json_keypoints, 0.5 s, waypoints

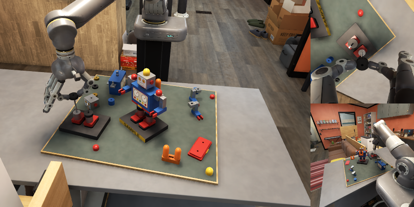R 715 -278 163, 0 0 -100, 56 -83 0, 29, tips 0 -27 158, 30 108 170, 0 25 160, -30 94 177. Base. Camera 1499 43 752, -80 -1 -60, -4 100 5
{"arm": {"points": [715.1, -278.1, 283.0, 701.0, -257.8, 163.1, 728.2, -298.2, 162.9], "thumb": [0.0, -27.1, 157.7], "index": [30.3, 108.3, 170.1], "middle": [0.0, 24.8, 159.9], "ring": [-30.3, 94.1, 176.5]}, "base": [0.0, 0.0, 0.000]}

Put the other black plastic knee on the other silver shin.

{"arm": {"points": [715.7, -276.0, 273.0, 705.0, -261.9, 153.1, 724.0, -290.1, 152.9], "thumb": [0.0, -22.4, 155.6], "index": [30.3, 108.9, 169.9], "middle": [0.0, 17.9, 157.0], "ring": [-30.3, 94.0, 176.6]}, "base": [-0.1, 0.0, 0.001]}
